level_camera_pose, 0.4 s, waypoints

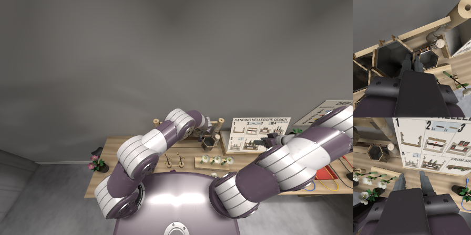R 507 656 331, -16 87 47, 95 0 32, 40. L 188 724 463, 16 90 41, 87 7 -50, 11. Base. Head 0 52. Camera 1809, 0 79 62, 100 0 0
R627664333484587547595500532040 L547681366516590541587507450011 B500500500 E500500

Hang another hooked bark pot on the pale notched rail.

L547684366516590541587507451000
